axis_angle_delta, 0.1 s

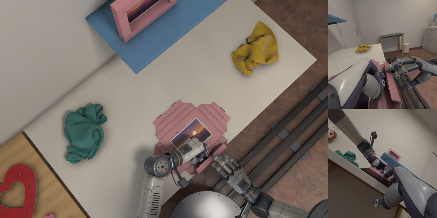R 285 -198 767, 88 6 -47, 47 3 88, 68, tips 15 9 125, 20 79 125, 3 105 127, -12 79 120, -28 86 109. L 340 -198 793, -48 -36 -80, -17 93 -32, 0, tips 21 -44 80, 17 -49 125, 6 -44 74, -10 -40 66, -23 -39 60. Base. Camera 390 -26 1816, 18 -16 -97, -67 -75 0

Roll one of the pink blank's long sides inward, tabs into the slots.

right position: 0.5 -0.1 0.3; rotation: -0.17 -0.73 0.67 0.6; gripper: 5.3; thumb: -0.1 0.0 0.0; index: 0.1 3.7 -0.7; middle: 0.2 -4.9 -1.0; ring: -0.2 3.7 -0.5; little: 0.0 0.0 0.0
left position: -0.4 0.0 -2.1; rotation: 0.99 0.05 -0.09 1.7; thumb: 0.0 0.0 0.0; index: -0.4 -1.3 0.2; middle: 0.0 0.0 0.0; ring: 0.0 0.0 0.0; little: 0.0 0.0 0.1
base: 0.0 0.0 0.0
